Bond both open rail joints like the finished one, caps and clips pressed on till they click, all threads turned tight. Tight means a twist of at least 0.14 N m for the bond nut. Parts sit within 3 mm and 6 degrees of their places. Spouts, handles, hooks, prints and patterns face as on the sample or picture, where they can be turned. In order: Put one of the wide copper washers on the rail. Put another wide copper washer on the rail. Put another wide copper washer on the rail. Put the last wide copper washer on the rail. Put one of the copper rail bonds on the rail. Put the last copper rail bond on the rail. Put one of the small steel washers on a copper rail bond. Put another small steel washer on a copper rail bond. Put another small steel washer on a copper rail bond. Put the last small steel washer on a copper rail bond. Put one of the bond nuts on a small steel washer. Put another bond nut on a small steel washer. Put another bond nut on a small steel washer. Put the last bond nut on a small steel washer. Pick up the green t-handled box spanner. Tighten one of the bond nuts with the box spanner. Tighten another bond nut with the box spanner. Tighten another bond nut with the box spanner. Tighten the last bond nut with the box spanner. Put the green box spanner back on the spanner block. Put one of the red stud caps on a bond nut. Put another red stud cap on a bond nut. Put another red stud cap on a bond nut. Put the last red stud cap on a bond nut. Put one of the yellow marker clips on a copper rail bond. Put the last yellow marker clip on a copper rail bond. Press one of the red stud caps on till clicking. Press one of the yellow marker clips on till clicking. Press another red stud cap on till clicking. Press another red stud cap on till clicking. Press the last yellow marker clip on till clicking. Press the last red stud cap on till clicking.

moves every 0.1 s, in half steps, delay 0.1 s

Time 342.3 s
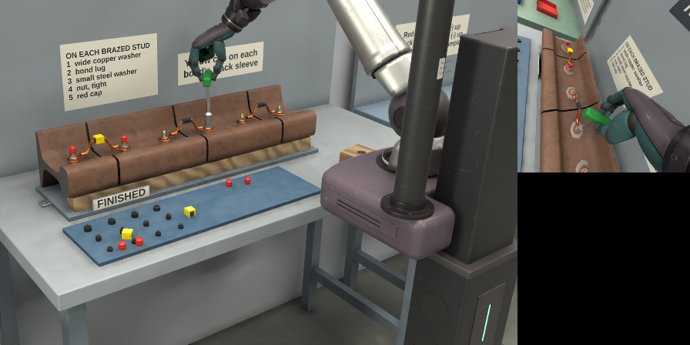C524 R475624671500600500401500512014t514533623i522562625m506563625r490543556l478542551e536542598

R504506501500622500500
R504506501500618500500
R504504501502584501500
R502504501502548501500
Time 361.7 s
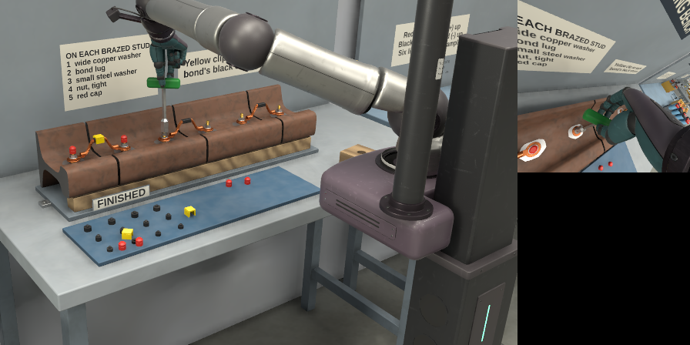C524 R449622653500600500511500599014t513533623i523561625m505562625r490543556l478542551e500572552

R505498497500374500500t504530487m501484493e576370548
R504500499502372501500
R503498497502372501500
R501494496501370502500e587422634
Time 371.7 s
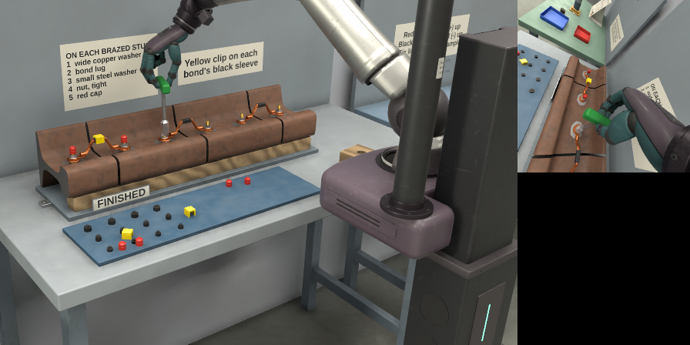C524 R449623651500600501404501472014t514532624i523561625m505562625r490543556l478542551e525549593

R504506501500630500500t503529488i498484494m500485493e485458382
R506506502500642500500
R505506504500638500500
R503506505502632501500e423554358
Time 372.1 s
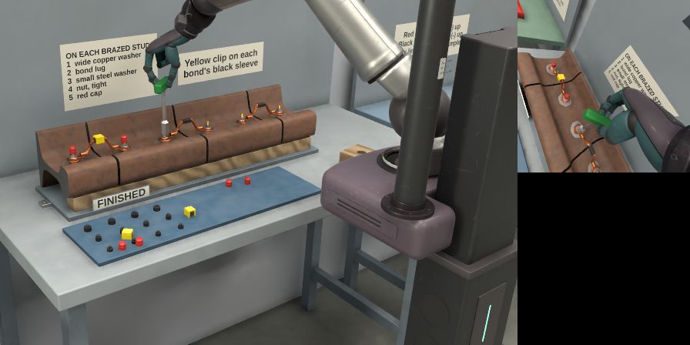C524 R449623651501600500408501540014t513532624i523560625m506562625r490543556l478542551e523542578

R503506505502626501500
R501504502504624501500e403622379
R502504501504626501500
R504504501502630499500t504529488i499486494m499486493
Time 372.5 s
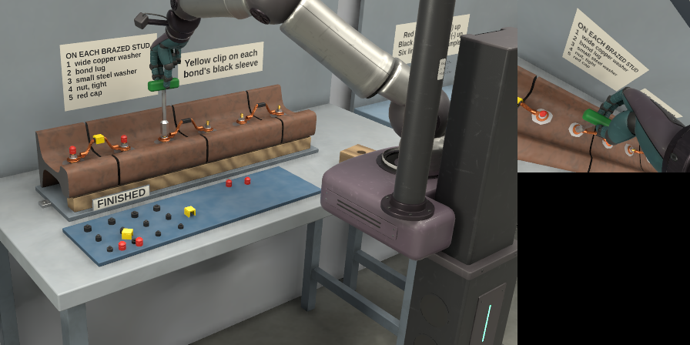C524 R450624652500600499457501590014t513532624i523560625m506562625r490543556l478542551e511553557

R504500501502620499500
R504492501502582499500
R504486499504526499500e487530503
R504484499502458501500e515468483
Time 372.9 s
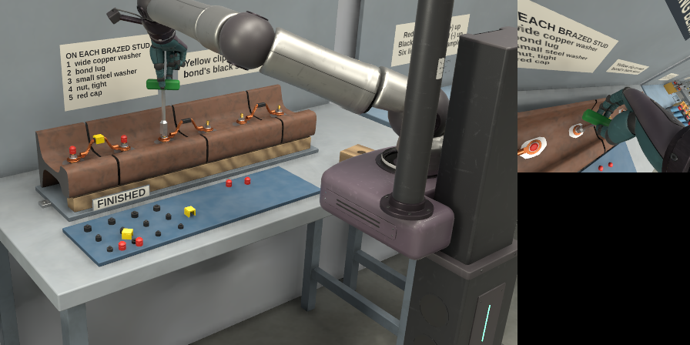C524 R449623653500600499515501599014t513532624i524560624m506562625r490543556l478542551e500572552

R503488497500408500500
R503492497500382500500
R503498497500374500500
R503498497501374502500
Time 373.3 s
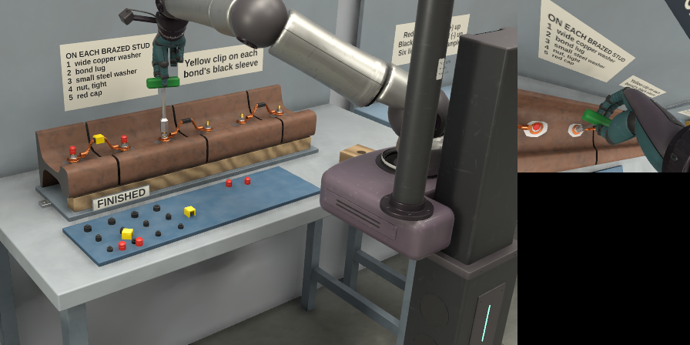C524 R449622652501600499467501594014t513532624i524560624m506562625r490543556l478542551e505562551

R503496497501376502500e592396617
R501492496501374502500t505529488
R501490496501366502500
R501490498499360504500e545504642
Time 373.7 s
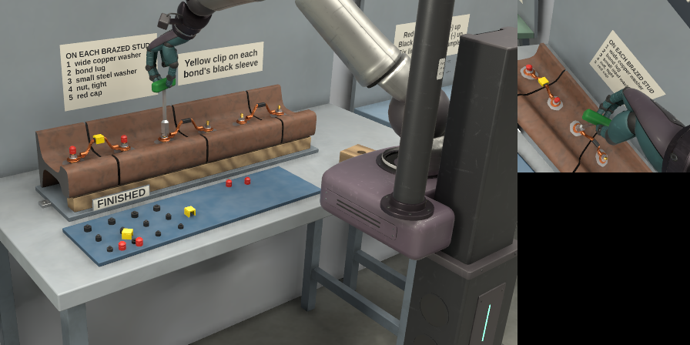C524 R450623651502600500413502549014t514532624i524560624m506562625r490543556l478542551e519544568

R502490499499354504500e521540639
R504496499496378505500
R506508500497422503500
R506514502497490503500t505530487
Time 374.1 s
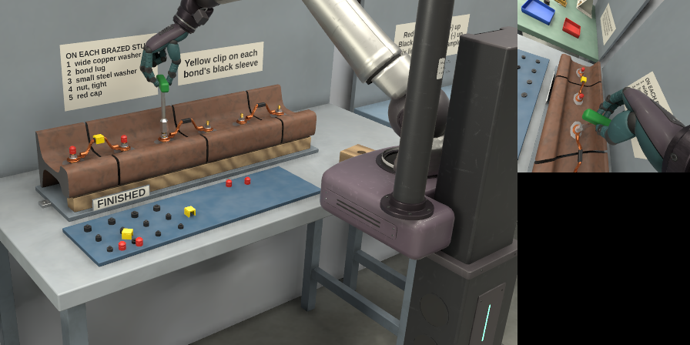C524 R449622651501600501403501476014t514532624i524560624m506562625r490543556l478542551e525546590

R504510501499560502500
R502506501500610500500e493454405
R504506501500636500500
R503506503500640500500e456492361
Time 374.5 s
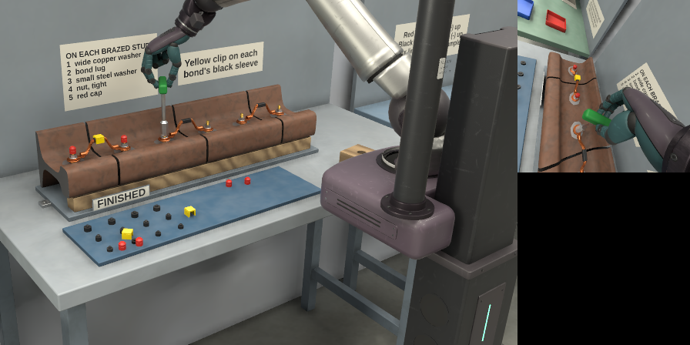C524 R449624651501600500400501507014t514532624i524560624m506562624r490543556l478542551e525544587

R505506505500634500500t506531486i497485494m499485493
R503506505502628501500
R503504505502626501500t506532485e408602368
R503504503504624501500
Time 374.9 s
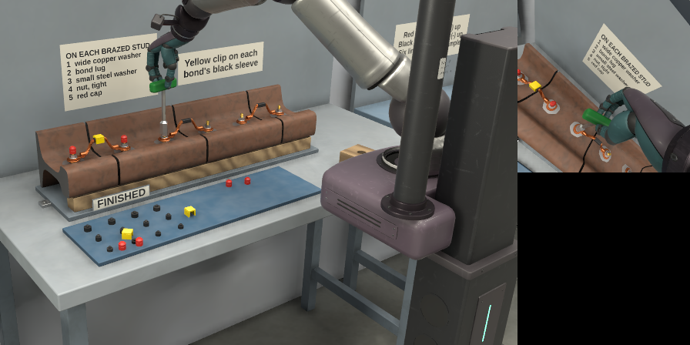C524 R449624652501600499432501574014t514532624i524560624m505562624r490543556l478542551e517545565

R502502501504628499500
R504502501504632499500i497484494
R504504499504610499500
R506504500504570499500
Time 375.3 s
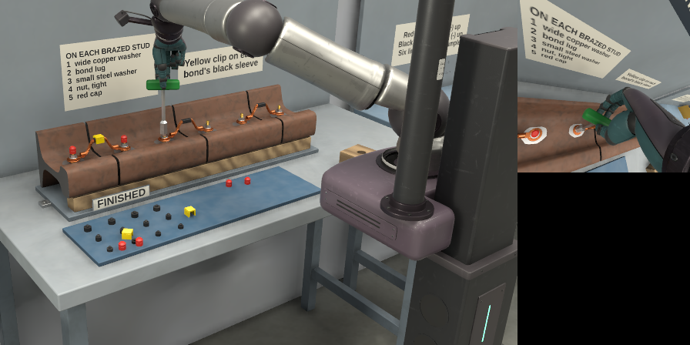C524 R449624652500600499497501600014t515532623i524561625m505562624r490543556l478542551e503566551

hold
R504504499500512500500
hold
hold
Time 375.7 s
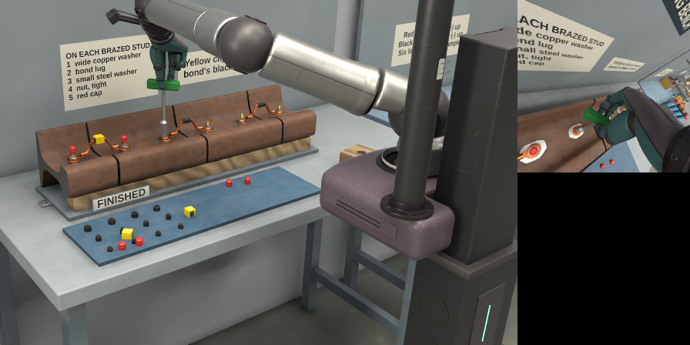C524 R450624652500600500518500598014t515533623i524561625m505562624r490543556l478542551e499574552

hold
R504494501
R504486501500494500500t504532486i497483493
R502484501500456500500e515466483
R501486498500414500500
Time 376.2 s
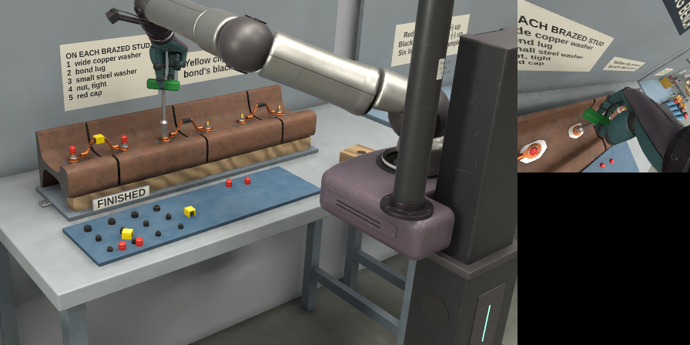C524 R450623652500600500518500598014t515532623i524561625m505562625r490543556l478542551e499574553

R503492497500384500500t504531486
R505496497500374500500
R505498497500374500500t504530487i497484493e587370583
R503498497501376502500
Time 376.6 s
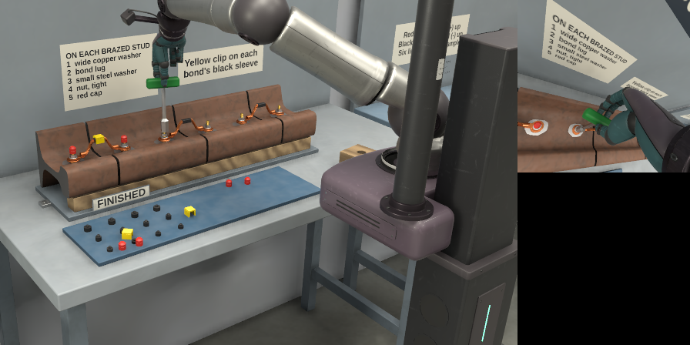C524 R449622652501600499464502593014t515532624i524561625m505562625r490543556l478542551e507558553

R501494496501376502500
R501492496501370504500e574454637
R501488496501362504500t504531486i497483493e552492641
R501490496499356504500e528530639
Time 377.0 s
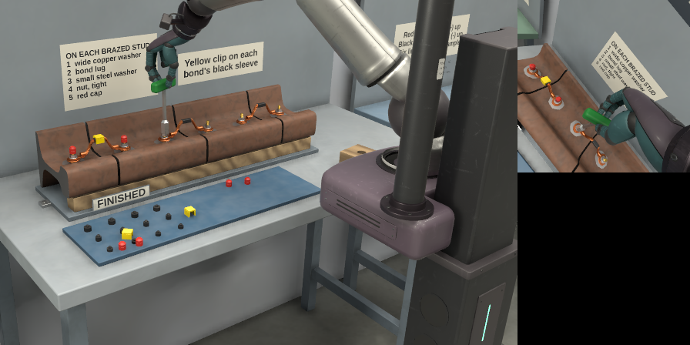C524 R450623652502600500411502546014t515532624i524561624m505562624r490543556l478542551e521542572

R504494499499366504500e510552627
R506506502497408503500
R508512502497466503500
R504512499498540501500
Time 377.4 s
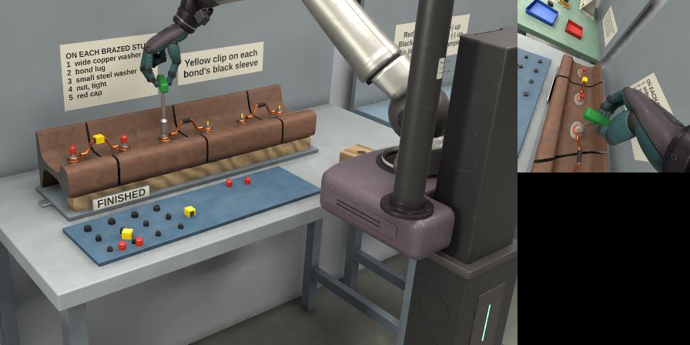C524 R449623651501600501403501474014t514532624i523561624m505562624r490543556l478542551e525548592

R502506499500596500500
R502506501500630500500e485460382
R503506503500640500500
R505506505500638500500
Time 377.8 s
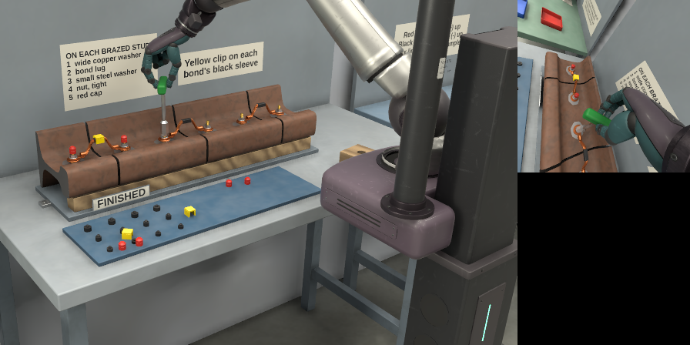C524 R449624651501600500401501511014t514532623i523561624m505562624r490543556l478542551e525543584

R505506504502630501500t504532486e423552358
R503506503502626501500
R502504501502624501500
R500502500502626501500e409642410
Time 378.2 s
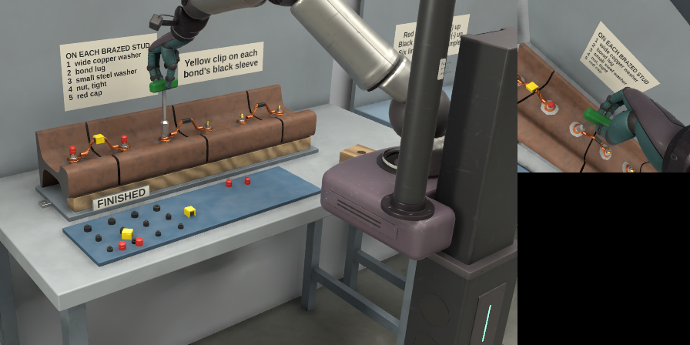C524 R450624652501600499435501576014t514532623i523560624m505562624r490543556l478542551e514548561

R502502501502630499500
R504500501504620499500
R504492501504582499500
R504486499502526499500
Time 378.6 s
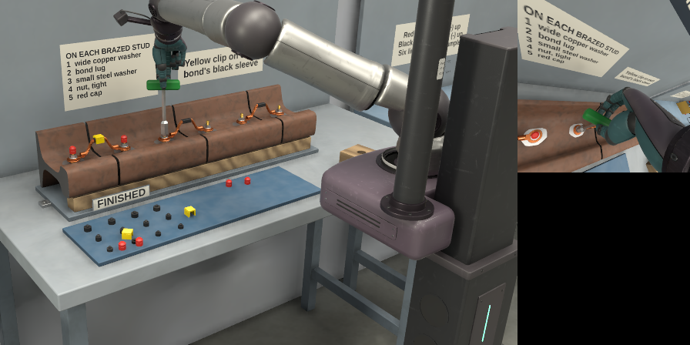C524 R449624652500600499500501600014t514532624i523560624m505562624r490543556l478542551e501570551

R504484499501458498500
R503488497500408500500e541412489
R503494497500380500500e562380515
R503498497500374500500
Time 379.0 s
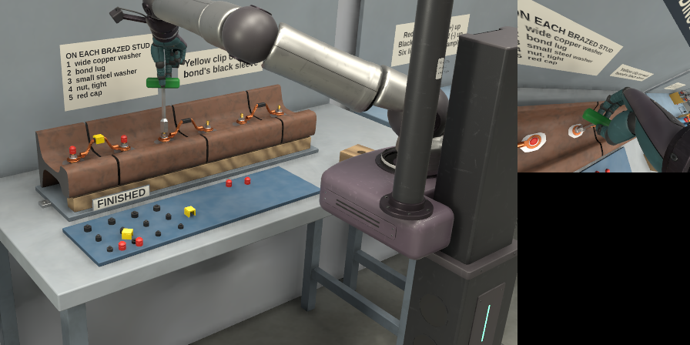C524 R449622652501600499493501600014t514532624i523561624m505562624r490543556l478542551e502567551

R502498499502374501500
R502496499501376502500
R501492496501374502500e584428631
R501490496501366504500e566468637
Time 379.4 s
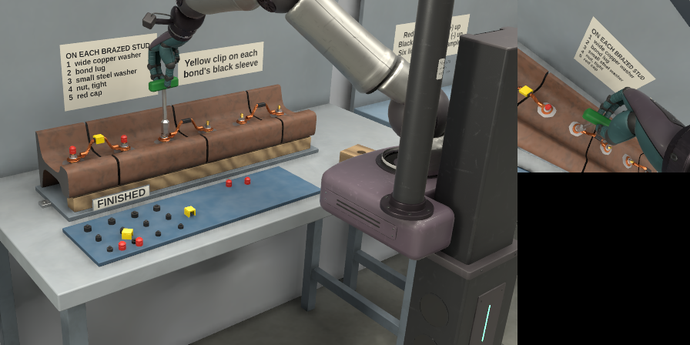C524 R450623652502600499429502571014t514532624i523560624m505562624r490543556l478542551e516546563

R499490496499360504500
R503492497499356504500
R504496499499378504500
R508508500497422503500
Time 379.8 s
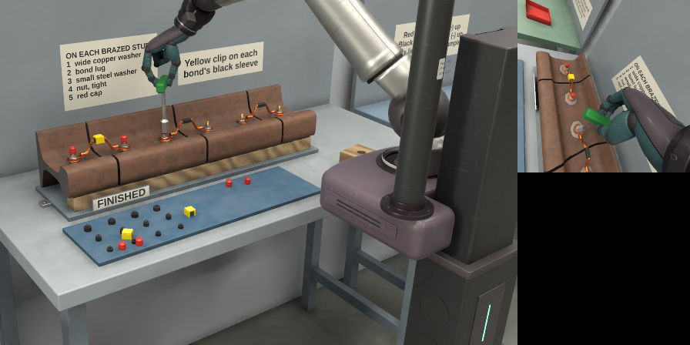C524 R449623651502600501400502501014t514532624i523560624m505562624r490543556l478542551e524544585

R506514502497490503500
R504512501498558501500e496476453
R502504501500608500500e492456402
R502506501500636500500
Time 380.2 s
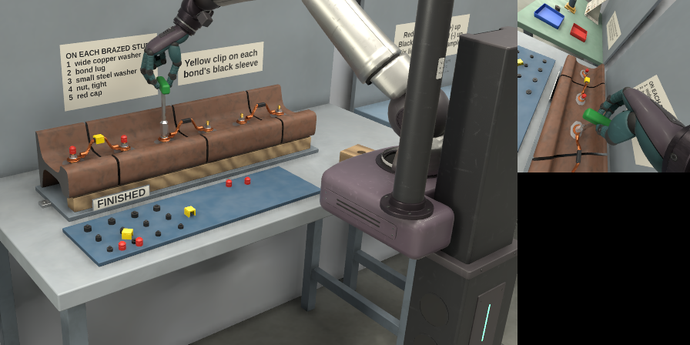C524 R449624652500600500402500480014t514532624i523560624m505562624r490543556l478542551e525547592

R503506503500642500500e458492361
R505506504502636501500
R505506504502628501500
R503504503502624501500e408600368
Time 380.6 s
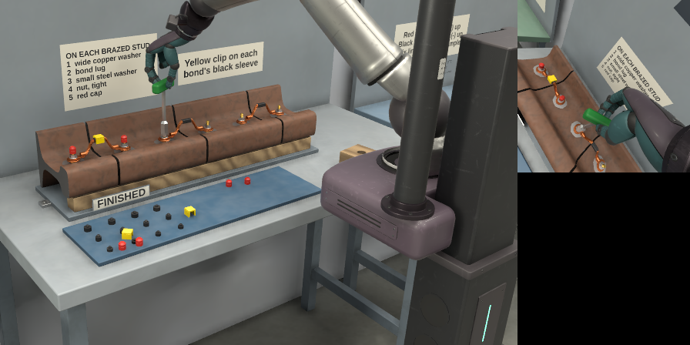C524 R449624652501600499415501553014t514532624i523560624m505562624r490543556l478542551e520543570

R501504502502624501500
R500502500504628501500
R502502501504632499500
R504502499504610499500
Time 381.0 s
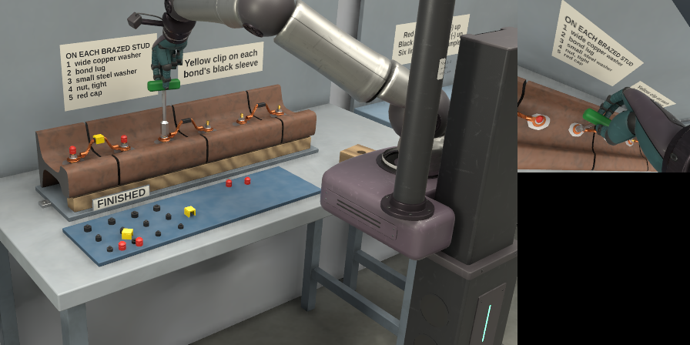C524 R450624652500600498470502595014t514532624i523560624m505562624r490543556l478542551e506561552

R504504501504570499500
hold
hold
R504504499500504500500
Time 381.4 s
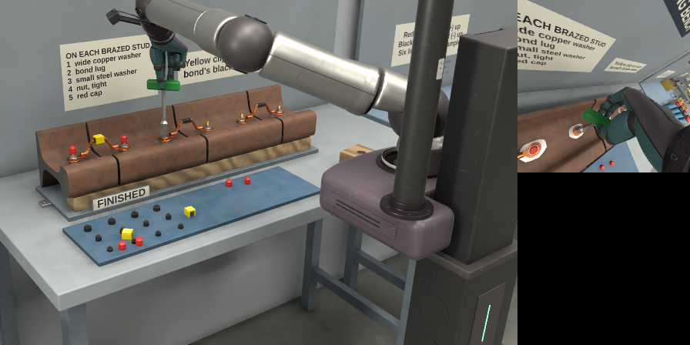C524 R449624652500600500517500599014t513532624i523560624m505562624r490543556l478542551e499574552

hold
R504500499
R502492499
R502486501500492500500
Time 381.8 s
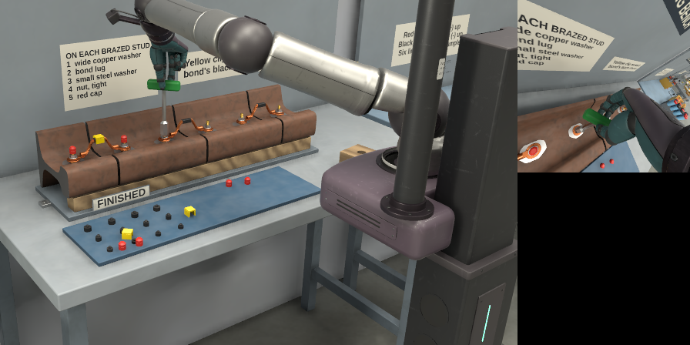C524 R450624652500600500519500598014t513532624i523560624m505562624r490543556l478542551e499574552

R500484500500452500500e517462484
R501486498500410500500e538418484
R503494497500382500500e559382506
R505496497500374500500
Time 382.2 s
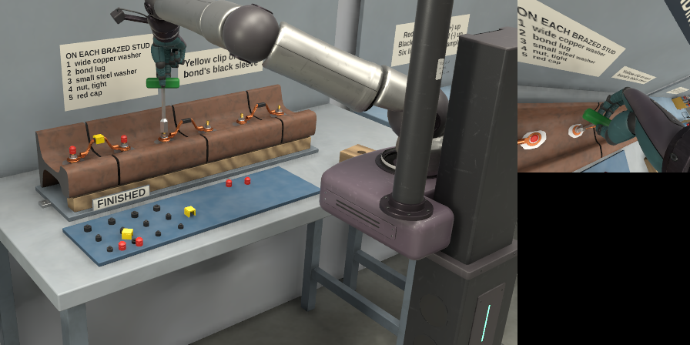C524 R449622652501600499488501599014t514532624i523560624m505562624r490543556l478542551e502569551

R505498497501374502500
R503496497501376502500e591392613
R501494496501376502500
R499492496501368502500
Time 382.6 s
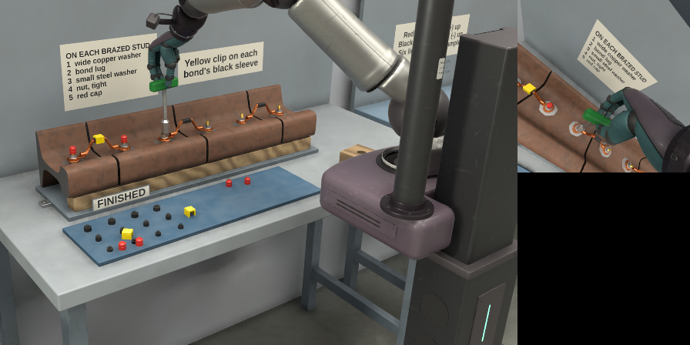C524 R450623652502600499426502567014t514532624i523560624m505562624r490543556l478542551e515547562

R501490496499360504500e551496643
R502490499499356504500e529532641
R504494499499372504500e509552623
R506506500497414503500
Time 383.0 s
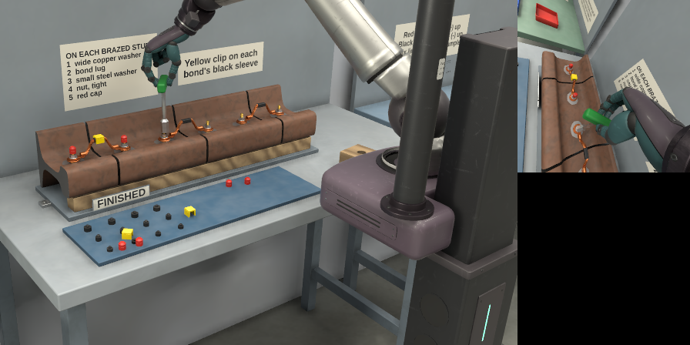C524 R449623651502600501400502495014t514532624i523560624m505562624r490543556l478542551e524544584

R506514500497474503500
R504512501498546501500
R502504501499600502500e495458413
R502506501500632500500
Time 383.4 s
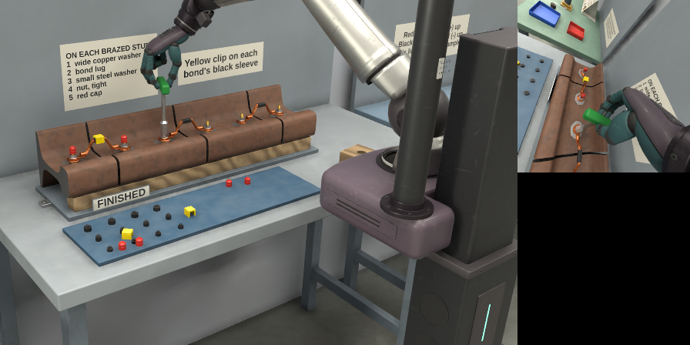C524 R449624651500600500401501484014t513532624i523560624m505562624r490543556l478542551e525547592

R504506501500640500500
R505506504500636500500e440518359
R505506505502630501500
R503504505502626501500
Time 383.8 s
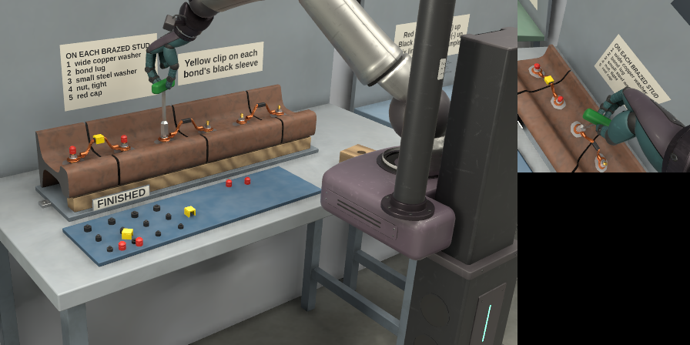C524 R450624652501600499418501558014t513532624i523560624m505562624r490543556l478542551e521543572

R501504502504624501500
R502502501504626501500e412644413
R502502501502632499500
R502498499502618499500
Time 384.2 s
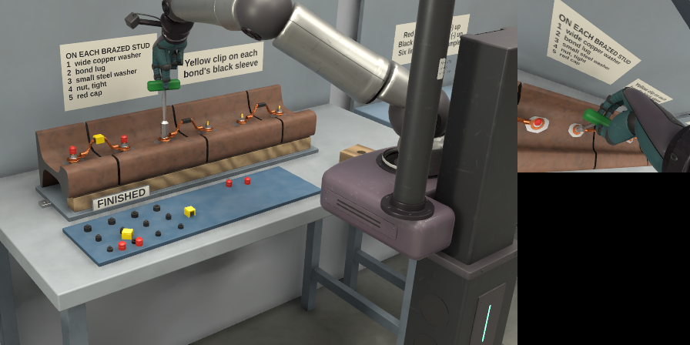C524 R450624652500600499475501597014t513532624i523560624m505562624r490543556l478542551e506559553

R504490499504580499500
R506484500504520499500
R504484499502452501500e519456485
R503488497500402500500e542406491
